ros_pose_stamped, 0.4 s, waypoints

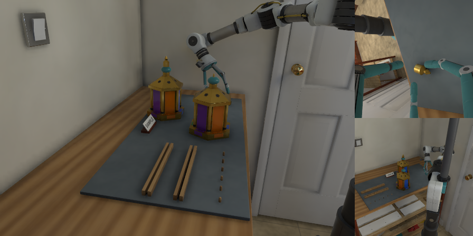R 153 -653 72, -26 58 -77, -13 -82 -56, 49, tips 0 -31 199, 27 16 199, -27 16 200. Base. Camera 915 326 441, -42 -82 -38, -89 45 2
pose: {position: {x: 0.1530, y: -0.6530, z: 0.0717}, orientation: {x: -0.942, y: 0.020, z: 0.147, w: 0.302}}
gripper: {position: 0.0494}
thumb: {thumb_x: 0.0000, thumb_y: -0.0309, thumb_z: 0.1992}
index: {index_x: 0.0268, index_y: 0.0155, index_z: 0.1991}
middle: {middle_x: -0.0270, middle_y: 0.0158, middle_z: 0.1996}
base: {forward: 0.0000, left: 0.0000, turn_left: 0.000}

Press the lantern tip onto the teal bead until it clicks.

pose: {position: {x: 0.1576, y: -0.6553, z: 0.0734}, orientation: {x: -0.931, y: 0.042, z: 0.167, w: 0.322}}
gripper: {position: 0.0495}
thumb: {thumb_x: 0.0000, thumb_y: -0.0306, thumb_z: 0.1992}
index: {index_x: 0.0272, index_y: 0.0156, index_z: 0.1991}
middle: {middle_x: -0.0271, middle_y: 0.0158, middle_z: 0.1996}
base: {forward: 0.0002, left: 0.0000, turn_left: 0.001}
